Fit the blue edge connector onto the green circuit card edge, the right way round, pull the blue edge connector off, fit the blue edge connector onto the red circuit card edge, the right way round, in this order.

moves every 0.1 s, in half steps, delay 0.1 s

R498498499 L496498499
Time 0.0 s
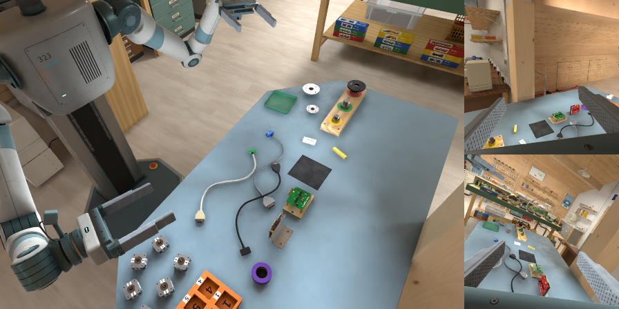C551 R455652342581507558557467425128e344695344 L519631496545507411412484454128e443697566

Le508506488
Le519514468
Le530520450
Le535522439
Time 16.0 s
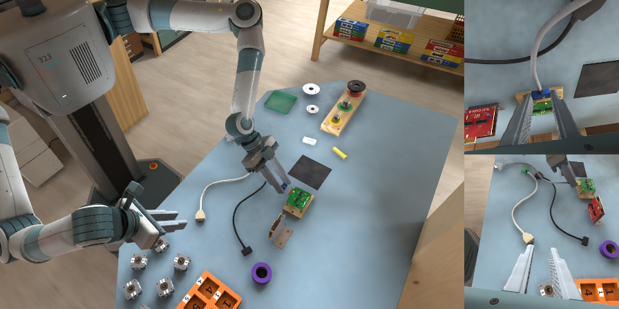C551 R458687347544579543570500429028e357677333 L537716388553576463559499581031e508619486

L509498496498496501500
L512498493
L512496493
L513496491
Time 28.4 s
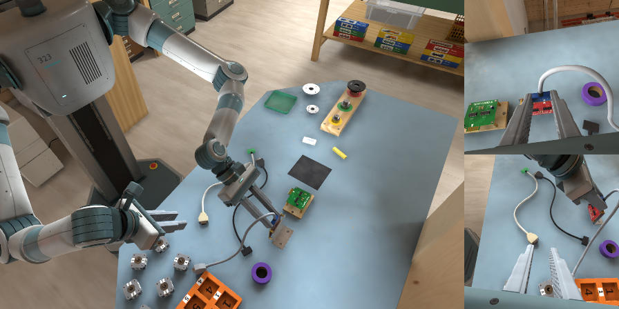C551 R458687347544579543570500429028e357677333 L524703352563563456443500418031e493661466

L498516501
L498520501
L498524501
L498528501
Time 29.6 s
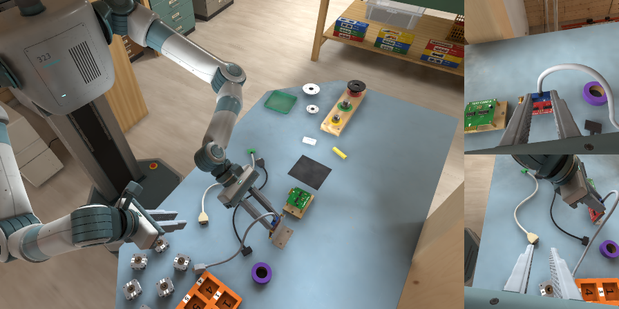C551 R458687347544579543570500429028e357677333 L524705352565561455443500418031e492662467

hold
hold
L498498501501500502500
L498496501
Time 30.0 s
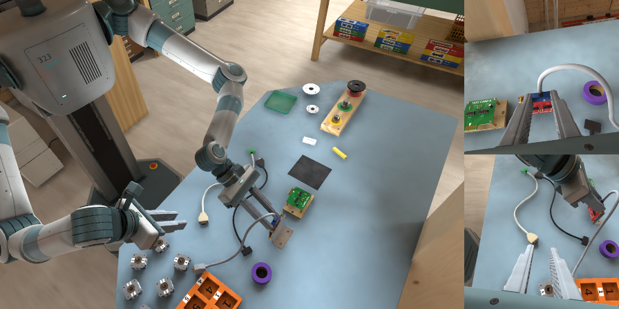C551 R458687347544579543570500429028e357677333 L524705352564562455443500418031e493662467

L498494501
hold
hold
L498494501500500500519
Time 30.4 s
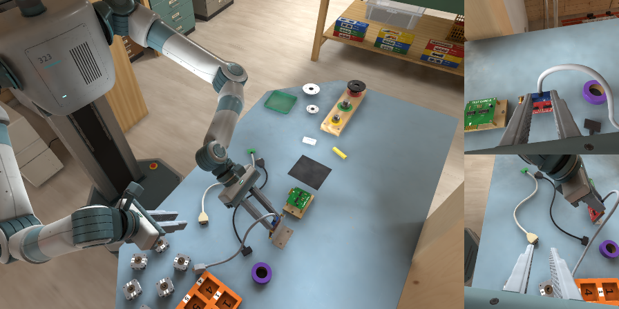C551 R458687347544579543570500429028e357677333 L524705352563564456443500418031e493661467

R498498501
hold
hold
hold
L492490508
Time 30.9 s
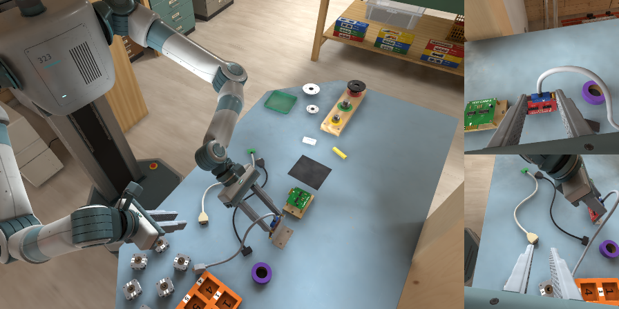C551 R458687346544579543570500429028e357677333 L524705352563564456443500418050e493661466

L479478517
L464460534
L453446551500504500500
L455442581503516503500
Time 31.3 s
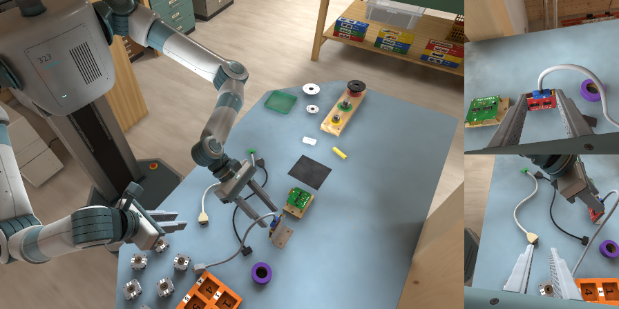C551 R458687346544579543571500429028e357677333 L520701355563563456443500418050e494661468

L466448611507532504478
L482466636511542507500
L494486650511544507500
L505506655510544509500e530458695
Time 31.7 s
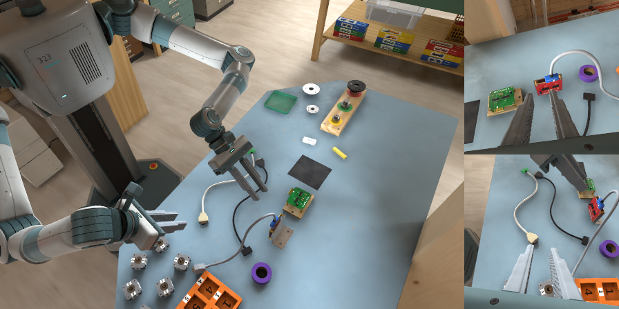C551 R458687347544579543571500429028e357677333 L515694375553567447428502430028e502656492

L512522655510542509500e517452695
L517536652510542509500
L518550646510544509500
L519564629510544509500
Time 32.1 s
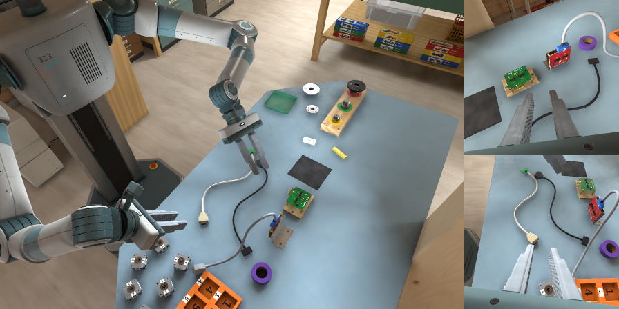C551 R458687347544579543570500429028e357677333 L518699398537572441414502449028e504649523

L518570609511544507500
L513568574509538506500
L508558546507530506500
L502538521503520503500
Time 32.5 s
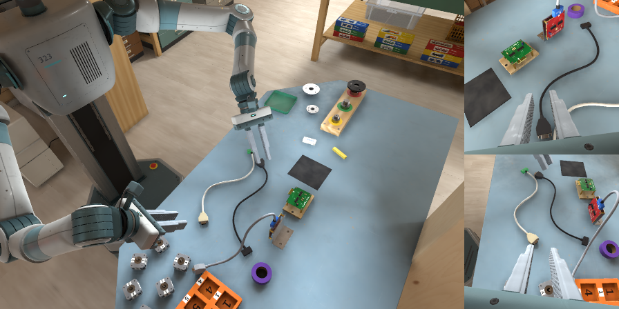C551 R458687347544579543570500429028e357677333 L521710413521576438405501469028e501644538

hold
L497506503
hold
hold
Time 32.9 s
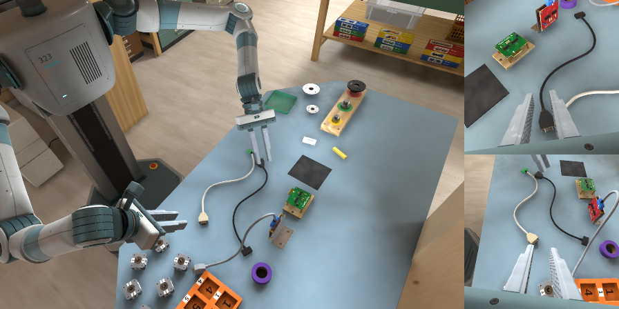C551 R458687347544579543571500429028e357677333 L521712414517576438404500473028e501644539

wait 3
L497498497
hold
L497498497
hold
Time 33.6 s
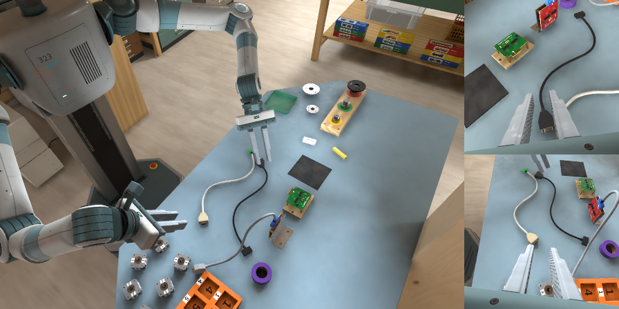C551 R458687347544579543570500429028e357677333 L521713413517576438404500473028e501644539

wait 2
L502510492502500501500e505502483
L506522485e507506475
L510534478
L510540478
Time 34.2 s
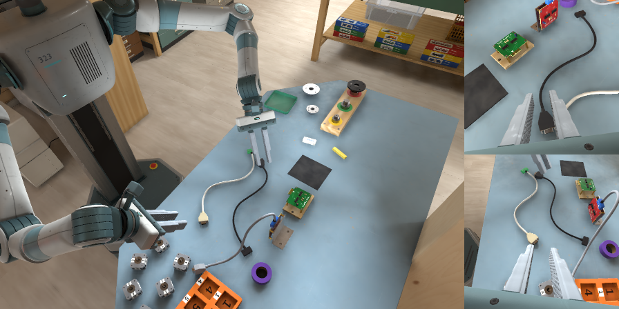C551 R458687347544579543570500429028e357677333 L522715412517577438404500473028e502645536

L507538481
L504534485
L503524490
L500516494
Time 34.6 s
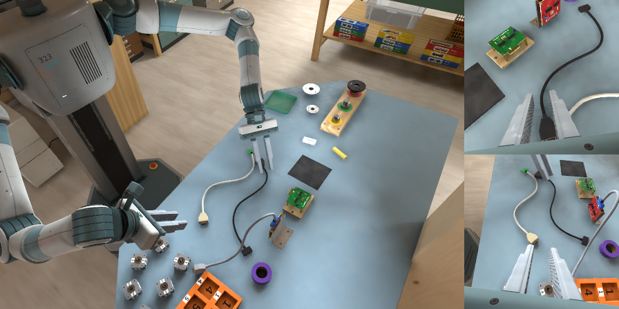C551 R458687347544579543570500429028e357677333 L523721409517577439404500473028e502648532

hold
hold
hold
L498498499500498500472
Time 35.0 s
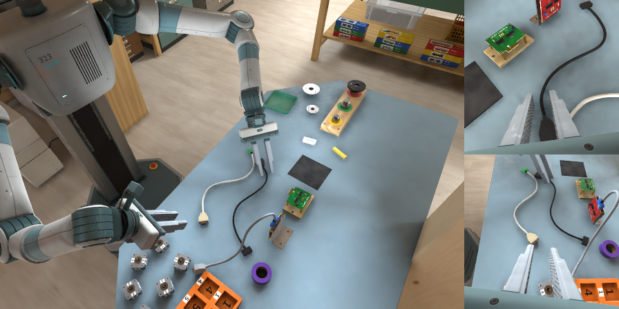C551 R458687347544579543570500429028e357677333 L523723408517577438404500473028e502649532

hold
hold
L498498501500500500500
L500496500
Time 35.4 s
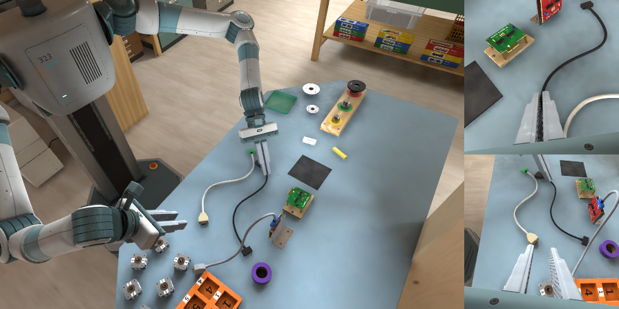C551 R458687347544579543570500429028e357677333 L523723408517577439404500473005e502649532

L512492495500504500500
L526488486500510500500
L544488475500514500500
L554492469500516500500
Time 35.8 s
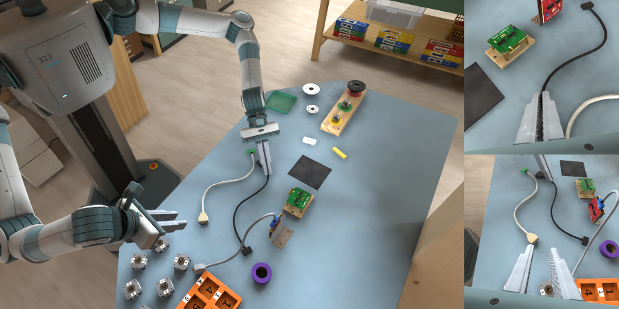C551 R458687347544579543570500429028e357677333 L526722407515577438403500476005e503648530

L552500471500516500500
L542504476500514500500
L527504485
hold
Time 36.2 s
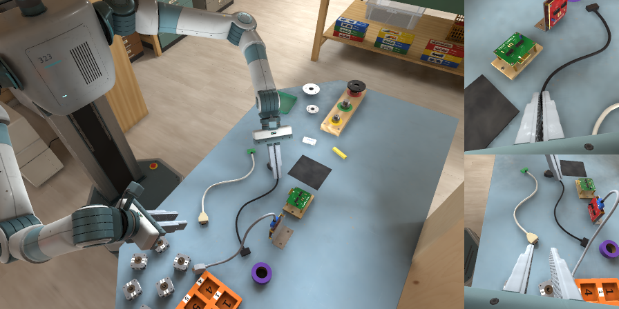C551 R458687347544579543570500429028e357677333 L534722403510577437401499484005e504647524

hold
hold
hold
L498498501498500499525
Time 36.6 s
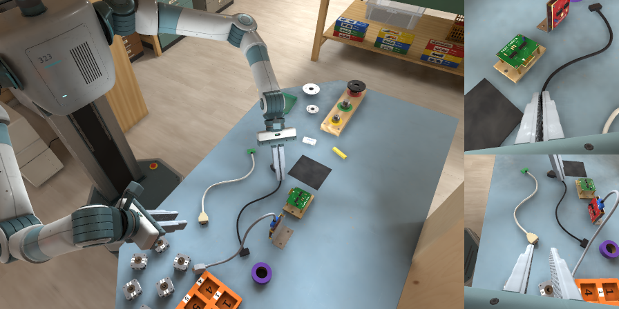C551 R458687347544579543570500429028e357677333 L535723402509577437401500485005e504648523

hold
L498498501
hold
L498494501500500500510
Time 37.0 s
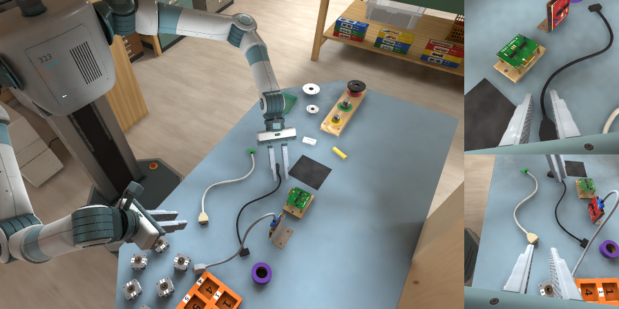C551 R458687347544579543570500429028e357677333 L535723402509577436401499485030e504648523

L498480508e504486501
L496458515502500499510
L495424528
L490396537
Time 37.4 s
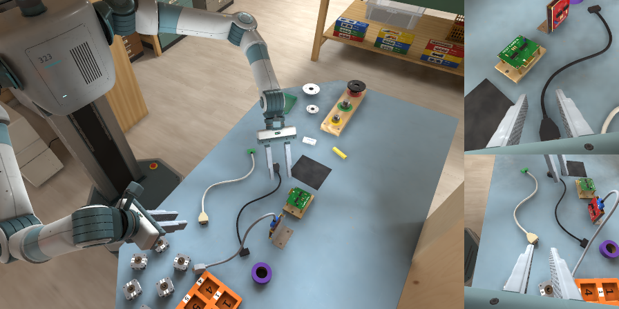C551 R458687347544579543570500429028e357677333 L535719403510577437401500485050e505644526

L490376543500500500500
L490370545
L491384541
L491404533
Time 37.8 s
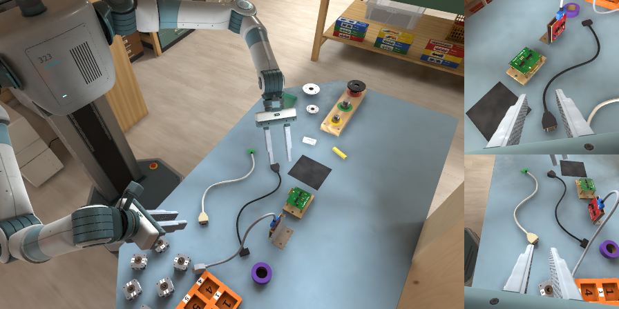C551 R458687347544579543571500429028e357677333 L534701410510577437401500485050e504636535

L492438521
hold
hold
hold
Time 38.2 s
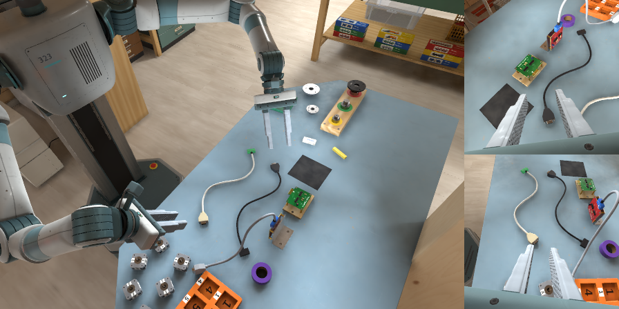C551 R458687347544579543570500429028e357677333 L533691413510577437401500485050e504633538

hold
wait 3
L499496502
hold
hold
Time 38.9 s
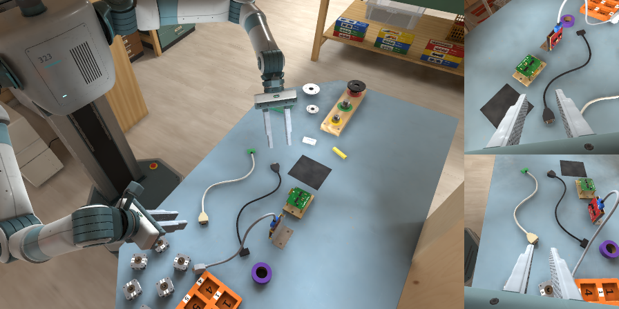C551 R458687347544579543570500429028e357677333 L534691414509577437401500485050e504632538

hold
L496498499
hold
hold
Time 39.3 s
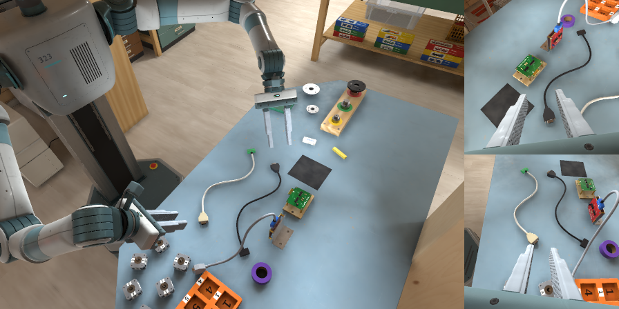C551 R458687347544579543570500429028e357677333 L534691414509577437401500485050e504632538

hold
hold
hold
hold
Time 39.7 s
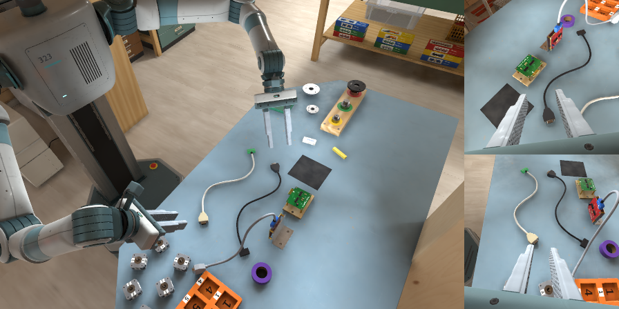C551 R458687347544579543570500429028e357677333 L534691414509577437401500485050e504633538

done
